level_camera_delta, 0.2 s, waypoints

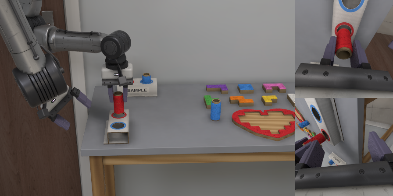R -231 616 1203, 71 70 2, -70 71 -2, 94. L -100 576 1243, 0 100 0, -100 0 -3, 32. Base. Camera 685, -1 42 91, 100 1 0

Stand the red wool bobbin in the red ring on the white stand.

R499500501501500501500 L500520500501500500495 B499500500
